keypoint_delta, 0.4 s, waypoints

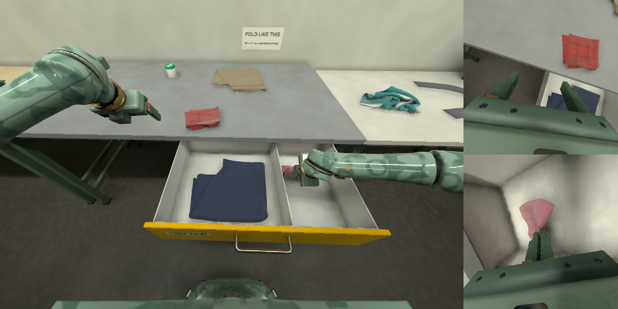R 280 527 339, 18 88 43, -2 44 -90, 3. L -277 294 392, -2 83 56, 100 -2 7, 85. Base. Head 0 50. Camera 1275, 0 77 64, 100 0 0

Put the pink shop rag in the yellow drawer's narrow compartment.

R499522485500504491500499499 L500500500 B500500500
